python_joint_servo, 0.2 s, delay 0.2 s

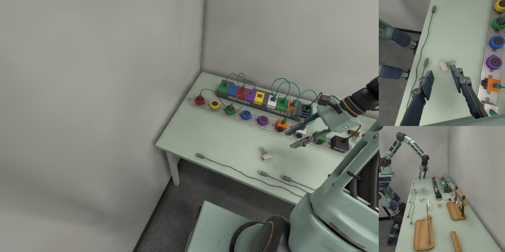R joints 14 36 -10 100 25 68 27, 449 -75 173, -18 40 -90, 90 43 1, 44. Torso joints 359. Base. Camera -13 163 725, 53 22 -82, 38 -92 0
arm.servo_j([0.244, 0.623, -0.180, 1.743, 0.443, 1.180, 0.465])
arm.gripper.move(0.044)
torso.move(0.359)
base.move(0.000, 0.000, 0.000)

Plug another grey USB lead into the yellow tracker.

arm.servo_j([0.394, 0.665, -0.157, 1.900, 0.617, 1.186, 0.385])
